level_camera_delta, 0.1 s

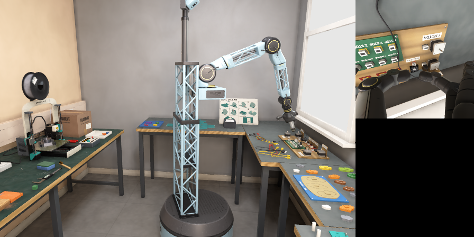R 969 522 1980, 41 89 18, 23 -30 93, 19, tips 0 -22 157, 30 120 161, 0 20 160, -30 119 162. Base. Camera 635, 0 21 98, 100 0 0

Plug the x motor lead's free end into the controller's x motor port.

R439501496497517519503t500499500i500504497m500501500r500504496 B500500500
